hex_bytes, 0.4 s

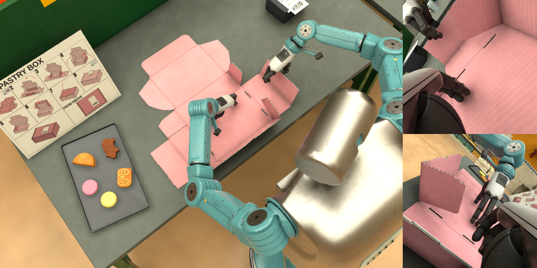R 177 1468 868, -15 98 -10, -83 -18 -53, 29, tips 16 16 107, 16 75 108, 6 44 74. L -16 1513 757, -9 99 13, -74 2 -67, 96, tips 16 11 122, 22 -106 124, 4 -106 125. Base. Camera 1527, -6 91 40, 100 6 0

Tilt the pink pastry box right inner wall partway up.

7CE7485C98347A47F2B9F7FF81D7F280080080080080080080985261B800800800000800800800800800800800800800800800800
